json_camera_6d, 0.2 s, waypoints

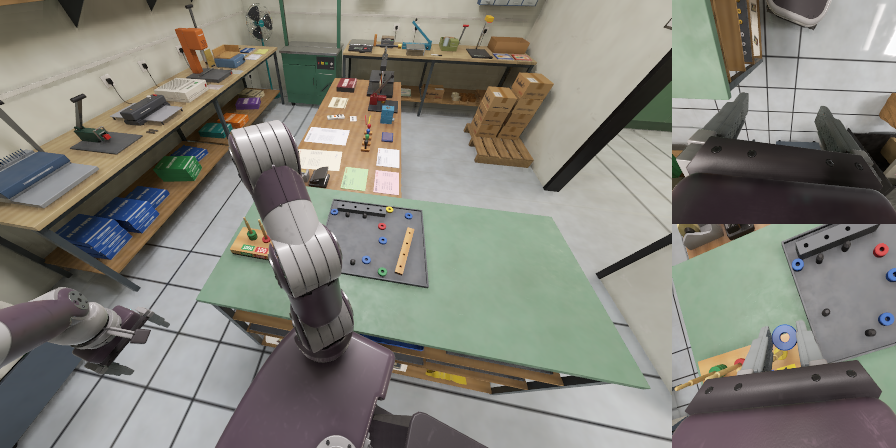R -134 -38 812, 20 12 97, 94 26 -22, 35. L -452 286 529, 0 64 77, -32 73 -61, 94. Base. Head -65 50. Camera 802, 0 -64 -77
{"right": {"position": [-0.134, -0.038, 0.812], "rotation": [0.279, -0.958, 0.059, 0.940, 0.260, -0.222], "gripper": 0.035}, "left": {"position": [-0.452, 0.286, 0.529], "rotation": [0.947, 0.245, -0.206, -0.321, 0.728, -0.606], "gripper": 0.094}, "base": [0.000, 0.000, 0.000], "head": [-1.131, 0.873]}

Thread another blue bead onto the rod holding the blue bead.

{"right": {"position": [-0.187, -0.037, 0.806], "rotation": [0.216, -0.974, 0.074, 0.965, 0.201, -0.169], "gripper": 0.000}, "left": {"position": [-0.452, 0.286, 0.529], "rotation": [0.947, 0.245, -0.206, -0.321, 0.729, -0.605], "gripper": 0.094}, "base": [0.000, 0.000, 0.000], "head": [-1.130, 0.873]}
